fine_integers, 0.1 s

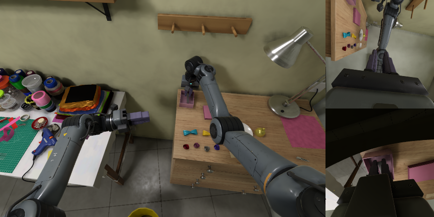R 600 -520 44, 0 0 -100, -72 -69 0, 13. L 521 -189 200, -44 -90 0, -1 0 100, 20. Base. Head -37 54. Camera 218 -44 722, 46 -35 -81, -60 -80 0
60002,-52016,4384,-28899,12277,31,1292,52124,-18925,20037,15453,-3588,-3497,1982,0,0,0,-6472,9512

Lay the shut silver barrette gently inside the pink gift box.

60000,-52015,2784,-28899,12262,0,0,52122,-18920,20034,15452,-3587,-3497,1982,-2,-1,0,-6452,9512
